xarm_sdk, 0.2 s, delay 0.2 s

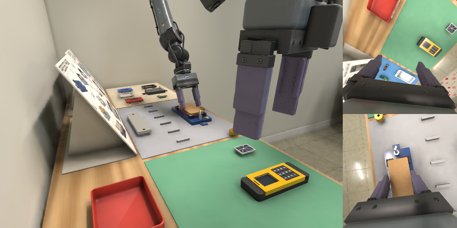R 280 -169 46, 9 47 -88, 98 -20 0, 57. L 549 326 216, 5 -3 -100, -98 -18 -4, 94. Base. Camera 776 464 311, -50 -79 -35, -83 55 -5
right.set_servo_cartesian([279.9, -168.7, 46.3, 179.9, -28.7, 78.8])
right.set_gripper_position(512)
left.set_servo_cartesian([548.6, 326.5, 216.1, -177.7, -2.3, -80.0])
left.set_gripper_position(850)
base.move(0.0, 0.0, 0.0)

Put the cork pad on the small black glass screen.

right.set_servo_cartesian([280.4, -168.5, 41.3, 179.9, -28.7, 78.8])
right.set_gripper_position(423)
left.set_servo_cartesian([548.6, 326.6, 216.2, -177.7, -2.3, -80.0])
